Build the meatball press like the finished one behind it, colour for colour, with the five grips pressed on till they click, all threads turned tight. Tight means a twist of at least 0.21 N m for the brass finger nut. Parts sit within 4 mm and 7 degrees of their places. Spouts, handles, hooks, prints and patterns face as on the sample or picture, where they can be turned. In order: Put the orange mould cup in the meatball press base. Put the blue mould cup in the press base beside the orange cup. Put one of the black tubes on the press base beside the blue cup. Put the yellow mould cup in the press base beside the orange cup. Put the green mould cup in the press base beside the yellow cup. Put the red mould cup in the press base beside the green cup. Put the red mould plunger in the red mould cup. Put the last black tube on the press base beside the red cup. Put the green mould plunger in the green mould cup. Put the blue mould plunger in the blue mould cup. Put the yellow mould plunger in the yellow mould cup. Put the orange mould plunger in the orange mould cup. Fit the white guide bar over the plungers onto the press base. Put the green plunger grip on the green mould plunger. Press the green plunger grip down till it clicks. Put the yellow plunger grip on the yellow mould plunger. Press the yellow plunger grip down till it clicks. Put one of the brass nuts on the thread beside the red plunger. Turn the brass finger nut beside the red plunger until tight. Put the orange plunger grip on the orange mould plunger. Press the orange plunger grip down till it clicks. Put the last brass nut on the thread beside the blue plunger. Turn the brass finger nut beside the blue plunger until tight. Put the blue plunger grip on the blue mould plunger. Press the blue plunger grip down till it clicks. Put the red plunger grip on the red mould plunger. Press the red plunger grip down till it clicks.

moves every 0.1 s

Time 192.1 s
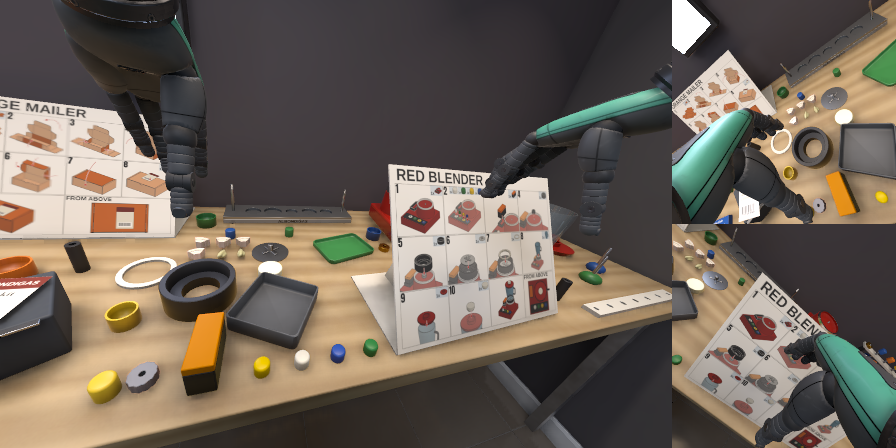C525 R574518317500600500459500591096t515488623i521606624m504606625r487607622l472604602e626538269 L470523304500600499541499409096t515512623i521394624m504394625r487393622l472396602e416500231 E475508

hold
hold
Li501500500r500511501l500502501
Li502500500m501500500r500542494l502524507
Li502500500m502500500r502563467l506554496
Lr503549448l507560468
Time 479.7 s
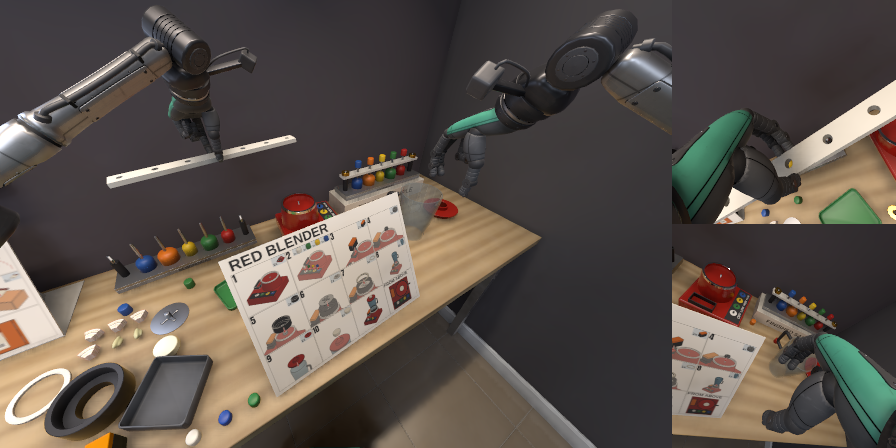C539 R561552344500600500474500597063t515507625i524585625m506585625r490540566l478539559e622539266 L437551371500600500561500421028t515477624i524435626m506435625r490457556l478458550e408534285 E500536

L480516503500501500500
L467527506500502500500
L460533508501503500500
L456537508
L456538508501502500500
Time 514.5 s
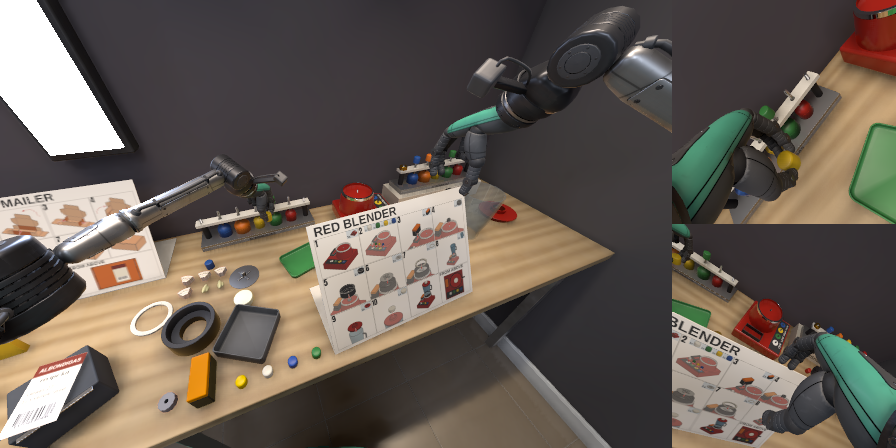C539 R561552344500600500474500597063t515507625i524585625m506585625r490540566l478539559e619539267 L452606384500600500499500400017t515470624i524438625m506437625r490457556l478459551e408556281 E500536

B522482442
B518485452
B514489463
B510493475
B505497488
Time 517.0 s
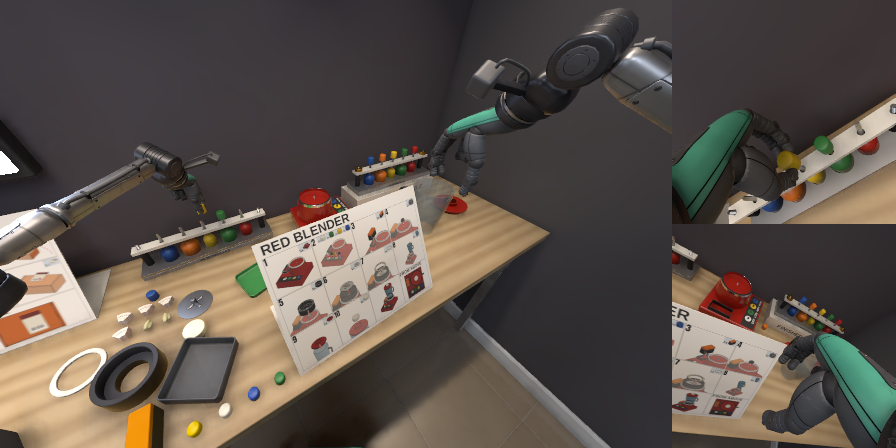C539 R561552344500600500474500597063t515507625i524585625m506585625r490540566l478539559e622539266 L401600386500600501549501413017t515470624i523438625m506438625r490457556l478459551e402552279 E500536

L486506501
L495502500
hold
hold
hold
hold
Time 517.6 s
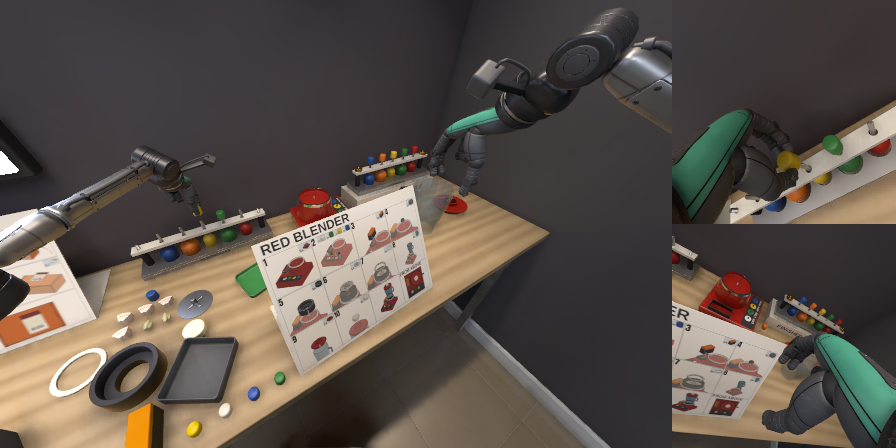C539 R561552344500600500474500597063t515507625i524585625m506585625r490540566l478539559e622539266 L399602386500600501551501414017t515470624i523438625m506438625r490457556l478459551e402552279 E500536

L498507501500499500500
L496514503499499500500
L497517503
L498514502
L499509500
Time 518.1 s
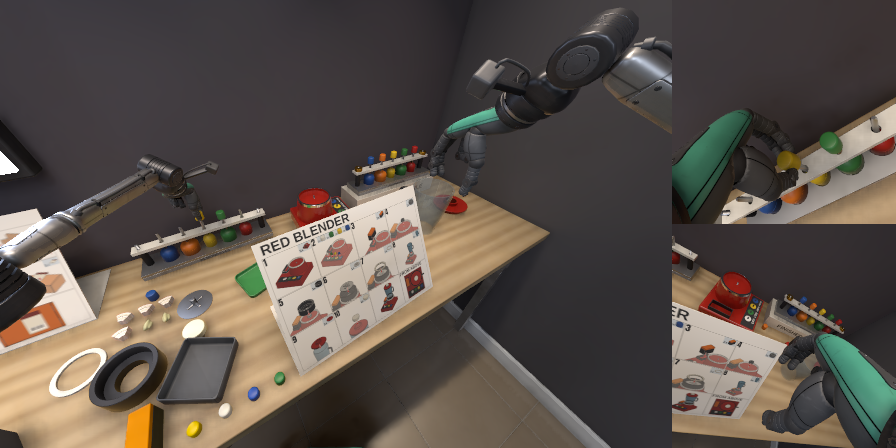C539 R561552344500600500474500597063t515507625i524585625m506585625r490540566l478539559e622539266 L397608387500600500552500415017t515470624i524438625m506438625r490457556l478459551e404554280 E500536

hold
hold
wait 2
L501500500
L501501500499500500500
L501503500
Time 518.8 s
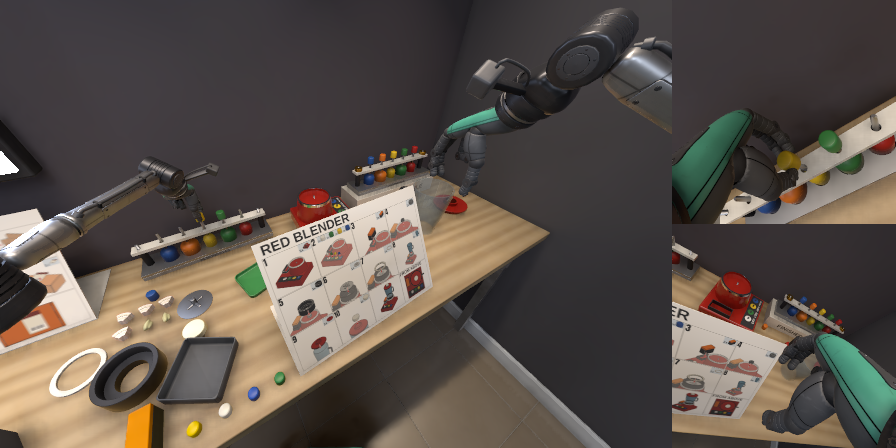C539 R561552344500600500474500597063t515507625i524585625m506585625r490540566l478539559e622539266 L397608387500600500552500415017t515470624i523438625m506438625r490457556l478459551e404554281 E500536

L500504500
L500506499
L500506500
L500504500
hold
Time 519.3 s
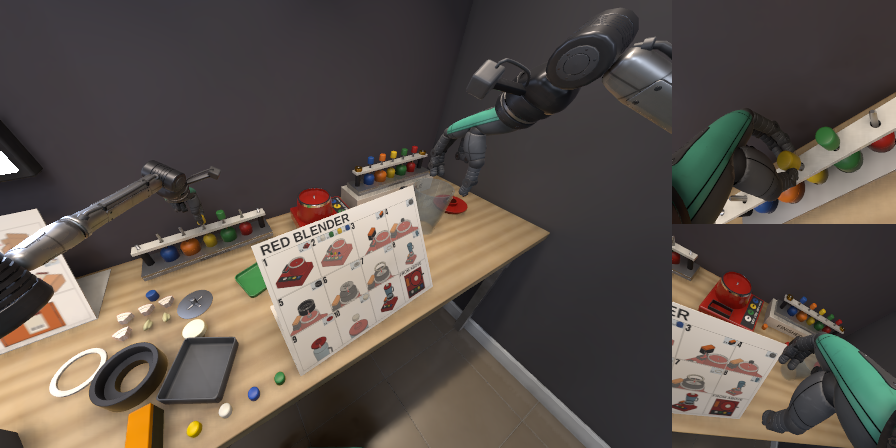C539 R561552344500600500474500597063t515507625i524585625m506585625r490540566l478539559e622539266 L397611387500600500552500415017t515470624i523438625m506438625r490457556l478459551e405555281 E500536

hold
hold
L500501500t501487496i499508498m500505499
Lt501490497i499506498m500503499
Lt500497499i500502499m500501499
Lt500501500i500499500m500500499
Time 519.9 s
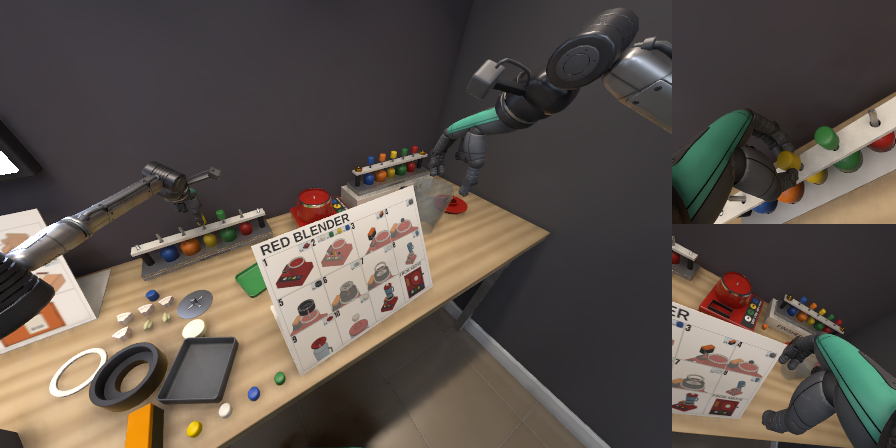C539 R561552344500600500474500597063t515507625i524585625m506585625r490540566l478539559e622539266 L397611387500600500552500415018t515471624i524438625m506437625r490457556l478459551e405556281 E500536

Lt500501500i500499500m500499500
Lt500501500i500498500m500498500
Lt500502500i500498500m500497500
hold
Li500498500m500498500r500501502l500501501
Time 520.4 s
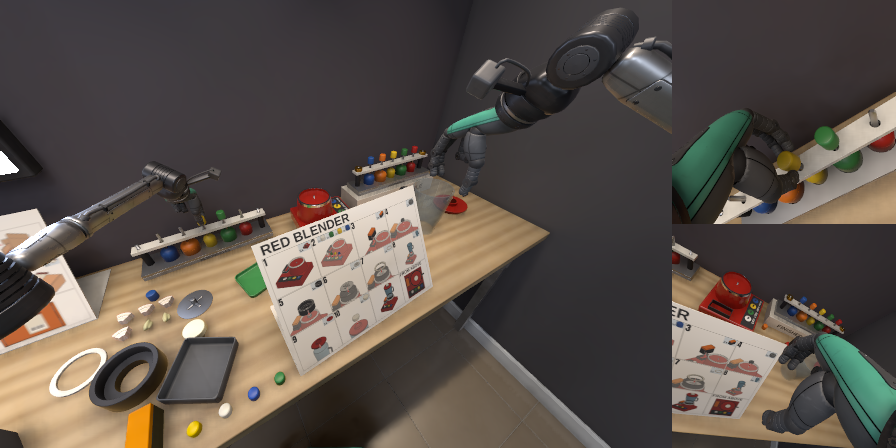C539 R561552344500600500474500597063t515507625i524585625m506585625r490540566l478539559e622539266 L397611387500600500552500415024t515474624i524435625m506434625r490457556l478459551e405556281 E500536

L500499499i500498500
L500493499i500498500m500499500r500502506l501502505
L500486500r500501504l501501504
L499483502
L497486503r500500502l500500502
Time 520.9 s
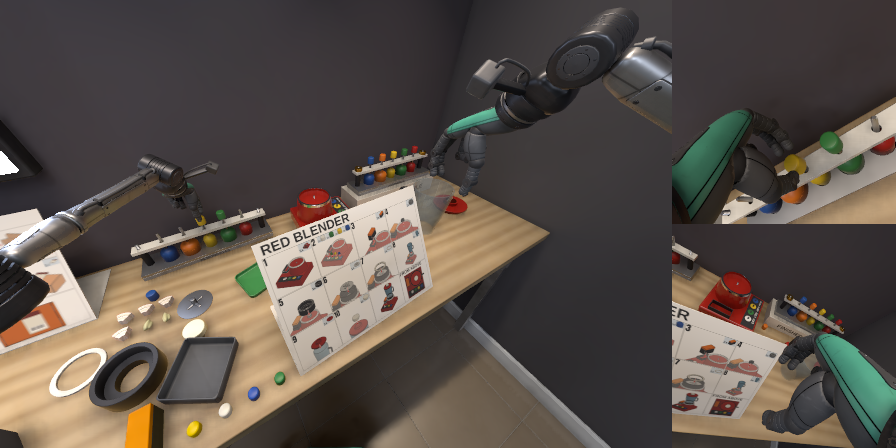C539 R561552344500600500474500597063t515507625i524585625m506585625r490540566l478539559e622539266 L397607387500600500552500415026t515474624i524432625m506433625r490459562l478461556e405554281 E500536

L497493503r500500502
Lr500500502l500500502
Lr500500502
L500499500t500499500i500502500m500502500r500500503l501500502
Lt500497500i500505500m500504500
hold
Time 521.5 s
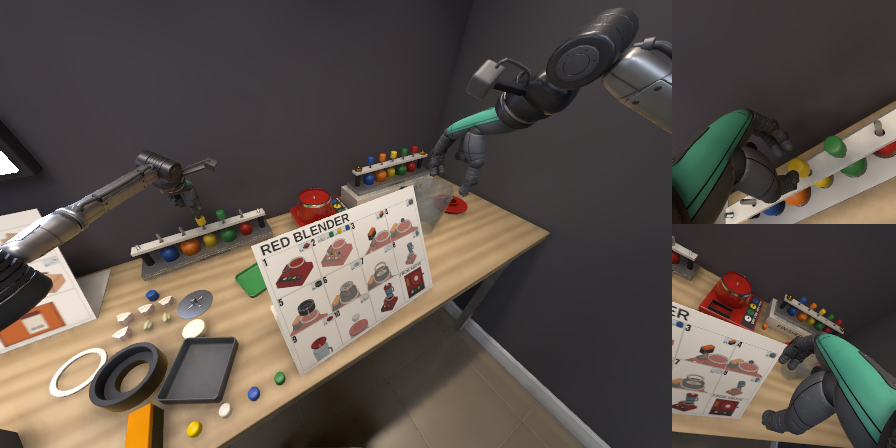C539 R561552344500600500474500597063t515507625i524585625m506585625r490540566l478539559e622539266 L397605388500600500552500415023t515473624i524434625m506434625r490459566l479461559e405553282 E500536

Lt500497501i500505500m500504501
Lt500497501i500505500m500504501
Lt500497500i500505500m500505500
Lt500495500i500505500m500506500
Lt500495500i500505500m500506500
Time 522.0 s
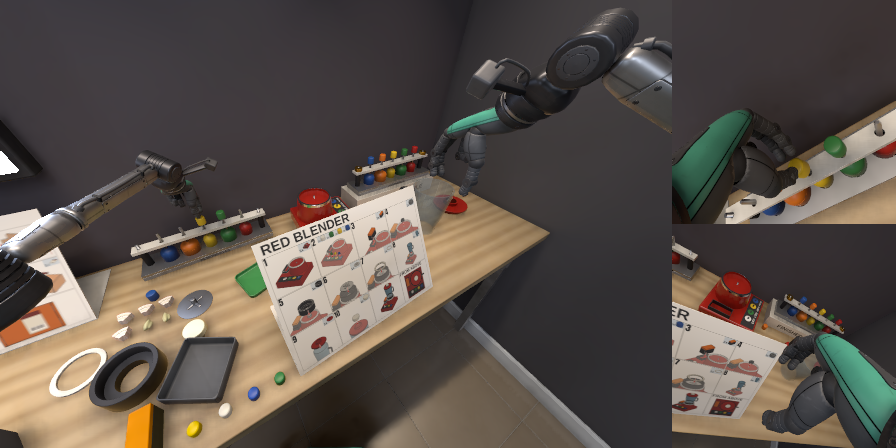C539 R561552344500600500474500597063t515507625i524585625m506585625r490540566l478539559e622539266 L397605388500600500552500415011t515468624i524442625m506442625r490459566l479461559e405553282 E500536

Lt500495500i500505500m500505500
Lt500495500i500505500m500506500
Lt500495500i500504500
Lt500495500
hold
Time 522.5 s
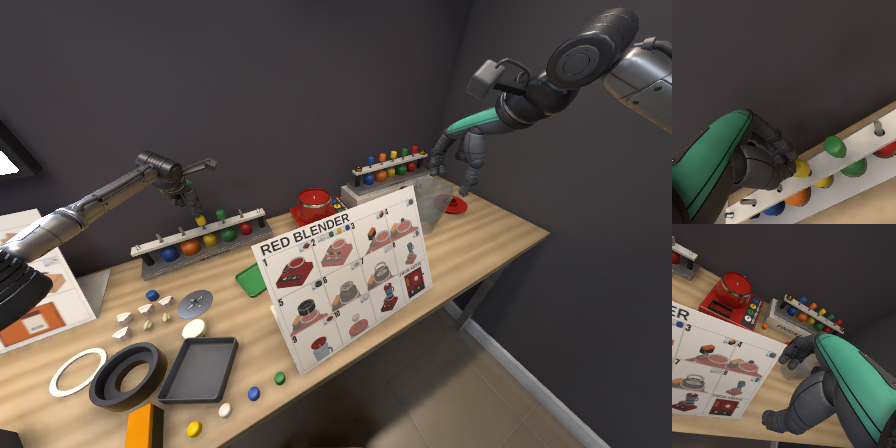C539 R561552344500600500474500597063t515507625i524585625m506585625r490540566l478539559e622539266 L397605388500600500552500415000t515460625i524449626m506449626r490459566l479461559e405553282 E500536

Lt500495498i499503499m500503498r500500499
Lt501491497i498505498m499505497r500500497l500500498
Lt501493497m499504498l501500497
Lt500497499i499502499m500502499r500500497
Lr500500497l500500498
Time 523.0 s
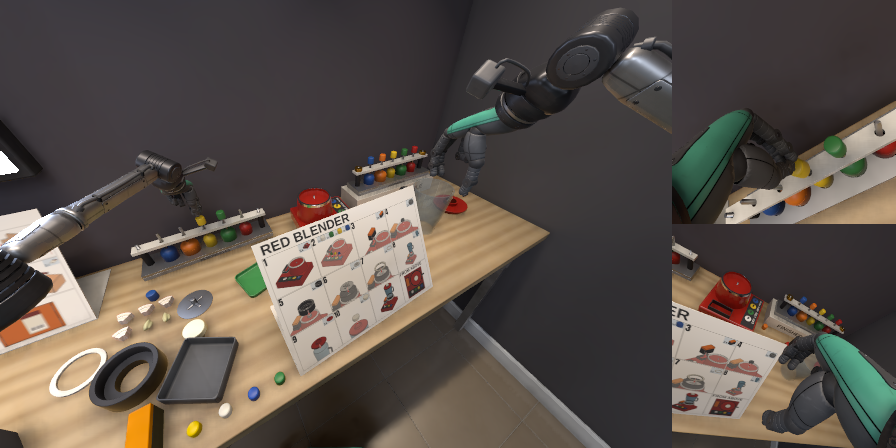C539 R561552344500600500474500597063t515507625i524585625m506585625r490540566l478539559e622539266 L397605388500600500552500415000t515459624i523450625m506450625r490459563l479461557e405553282 E500536

L500500499r500500497l500499498
L500502499r500499498
L499504499
L500505500
L500506500
